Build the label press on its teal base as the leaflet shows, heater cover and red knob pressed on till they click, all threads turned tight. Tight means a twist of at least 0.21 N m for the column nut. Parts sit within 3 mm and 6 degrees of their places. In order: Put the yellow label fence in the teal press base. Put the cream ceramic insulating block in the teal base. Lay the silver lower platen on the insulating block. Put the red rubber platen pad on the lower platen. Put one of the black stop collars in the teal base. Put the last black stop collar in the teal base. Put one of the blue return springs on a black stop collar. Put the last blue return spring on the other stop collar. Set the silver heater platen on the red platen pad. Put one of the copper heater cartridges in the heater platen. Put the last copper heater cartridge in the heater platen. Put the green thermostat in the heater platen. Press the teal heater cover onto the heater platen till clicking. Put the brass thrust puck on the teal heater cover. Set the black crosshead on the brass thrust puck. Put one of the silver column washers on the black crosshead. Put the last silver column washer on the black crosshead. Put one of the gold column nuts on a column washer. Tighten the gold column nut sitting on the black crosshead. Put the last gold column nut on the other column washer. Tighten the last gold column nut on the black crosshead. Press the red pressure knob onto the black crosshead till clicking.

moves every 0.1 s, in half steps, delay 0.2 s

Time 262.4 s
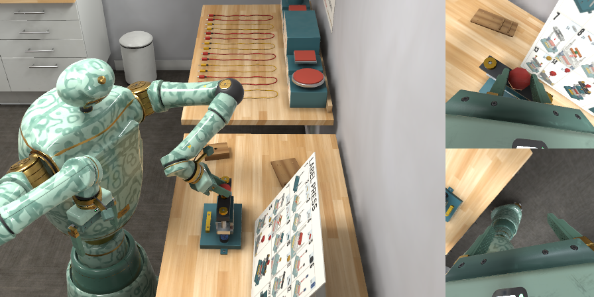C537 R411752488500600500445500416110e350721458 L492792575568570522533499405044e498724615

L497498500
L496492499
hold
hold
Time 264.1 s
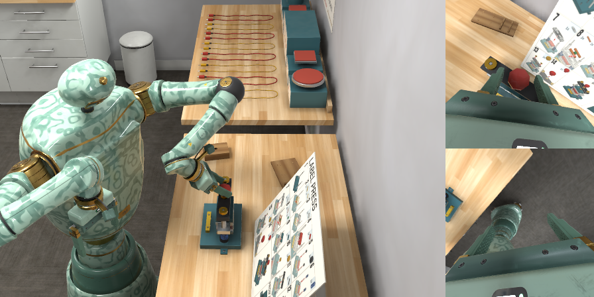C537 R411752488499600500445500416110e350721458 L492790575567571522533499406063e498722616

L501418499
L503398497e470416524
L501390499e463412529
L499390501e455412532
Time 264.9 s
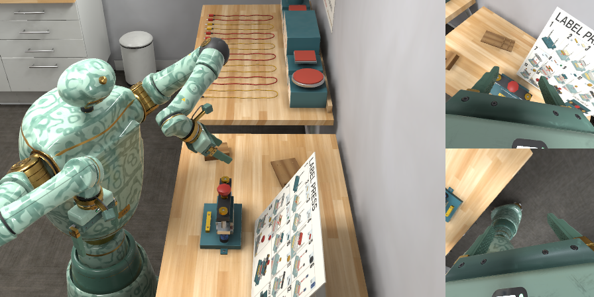C537 R411752488499600500445500416110e350721458 L493751575566571522532499405083e487694626

L500482500
L500494500
hold
hold
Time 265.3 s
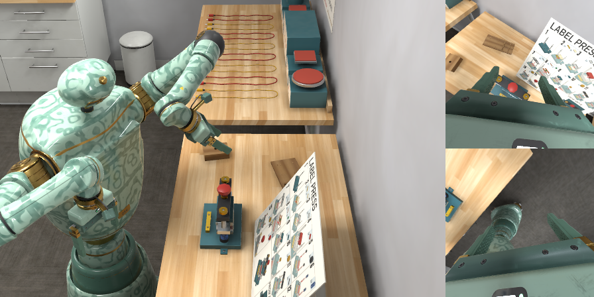C537 R411752488500600500445500416110e350721458 L492744575566571522532499405083e483689629

hold
hold
hold
hold
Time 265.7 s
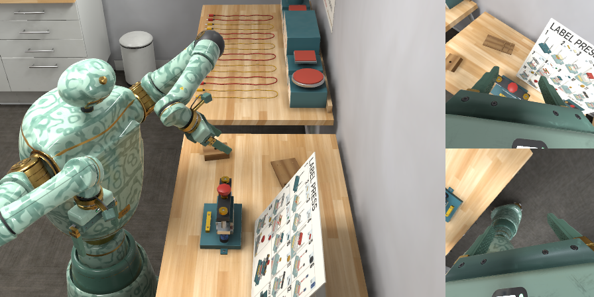C537 R411752488500600500445500416110e350721458 L493744575567571522533499405083e483689629

hold
hold
hold
hold
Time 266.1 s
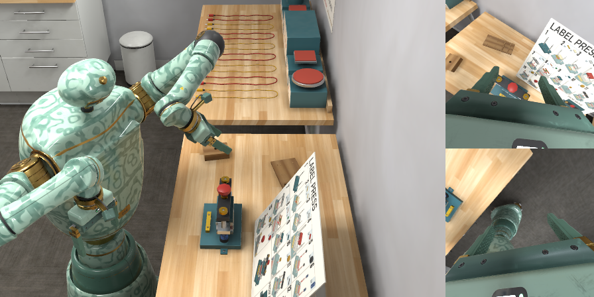C537 R411752488500600500445500416110e350721458 L493744575567571522533499405083e483689629

done
